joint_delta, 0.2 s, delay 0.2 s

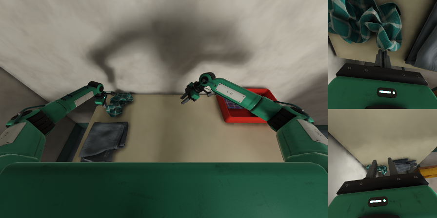R joints 57 40 -68 91 -92 67 132, 612 -127 237, 0 52 -85, -100 -1 0, 32. L joints 55 43 -72 57 65 -73 -74, 671 477 91, 0 12 -99, -100 -1 0, 3. Torso joints 836. Base. Head 0 54. Camera 129 1 816, 58 0 -82, 0 -100 0

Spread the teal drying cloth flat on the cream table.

R499501500502500500500500 L503500501502500496501499 B500500500 E499500
